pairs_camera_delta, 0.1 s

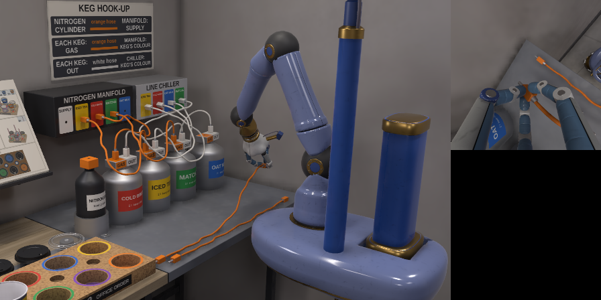R 141 48 1951, 35 63 69, -41 77 -49, 9, tips 0 -9 143, 13 5 145, -13 5 145. Base. Camera 702, 2 -97 -26

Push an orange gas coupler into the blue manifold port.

position x=-23 y=-43 z=-28 rotation rx=-4.8 ry=-6.4 rz=-4.3 grip=-9 thumb thumb_x=+0 thumb_y=+7 thumb_z=-3 index index_x=-17 index_y=-7 index_z=-10 middle middle_x=+16 middle_y=-7 middle_z=-9 | base forward=+0 left=+0 turn_left=+0.0
